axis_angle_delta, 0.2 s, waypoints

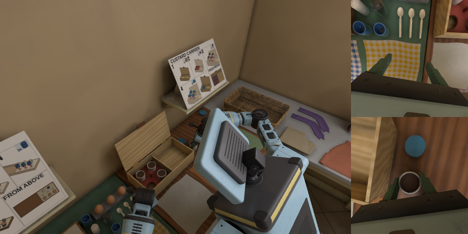R 597 -248 50, 34 16 -93, 43 -90 0, 52. L 445 316 149, 21 -4 -98, -18 -98 0, 91. Base. Camera 15 581 1141, 51 -57 -65, -75 -67 0

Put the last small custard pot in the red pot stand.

right position: -0.1 0.0 0.4; rotation: -0.35 -0.94 -0.01 0.1; gripper: 4.6
left position: 0.0 0.0 0.0
base: 0.0 0.0 0.0
